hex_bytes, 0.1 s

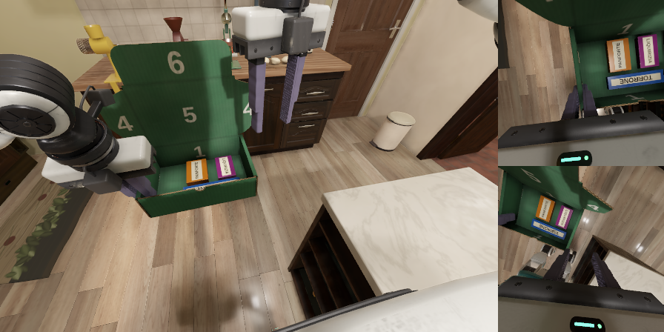R 44 188 309, 0 100 0, 88 0 48, 56. L -226 331 230, -5 97 24, 97 -1 24, 9. Base. Head -14 46. Camera 1345, 0 72 70, 100 0 0

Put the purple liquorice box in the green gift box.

8008008008008008008FE800800800800800800FFF7F98007B6800800
